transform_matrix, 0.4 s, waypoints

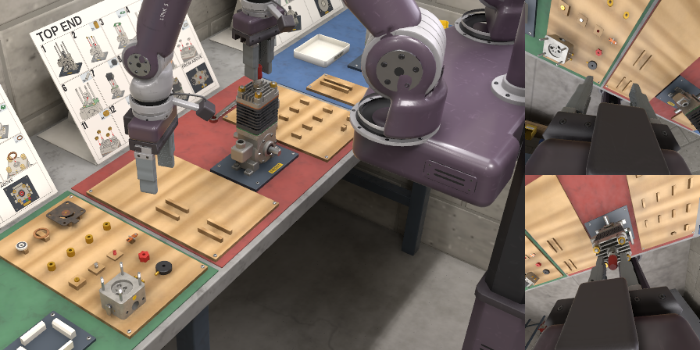R 441 -2 1090, 0 0 -100, -18 -98 0, 28. L 422 318 1034, 0 0 -100, 34 -94 0, 68. Base. Camera -291 1036 1771, 46 -66 -59, -82 -58 2
right matrix: 0.984 -0.177 0.000 0.441 -0.177 -0.984 -0.003 -0.002 0.000 0.003 -1.000 1.090; gripper: 0.028
left matrix: 0.939 0.345 0.003 0.422 0.345 -0.939 0.001 0.318 0.003 0.000 -1.000 1.034; gripper: 0.068
base: 0.000 0.000 0.000

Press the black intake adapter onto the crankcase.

right matrix: 0.982 -0.186 0.002 0.453 -0.186 -0.982 -0.001 -0.019 0.002 0.000 -1.000 1.130; gripper: 0.044
left matrix: 0.939 0.345 -0.003 0.422 0.345 -0.939 0.001 0.317 -0.003 -0.003 -1.000 1.035
